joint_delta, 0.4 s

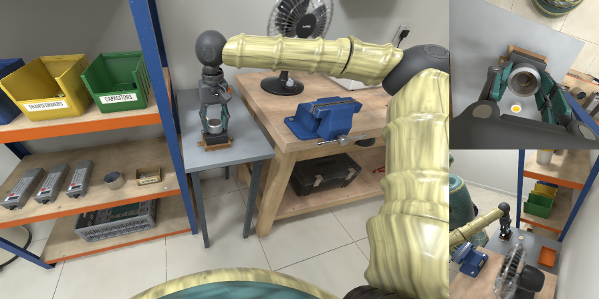R joints 112 42 83 111 108 91 -114, 660 -112 87, 0 0 -100, -3 100 0, 55. Torso joints 416. Base. Camera 131 -20 451, 72 -17 -67, -23 -97 0

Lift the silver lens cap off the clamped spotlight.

R522507497493519510572490 B500500500
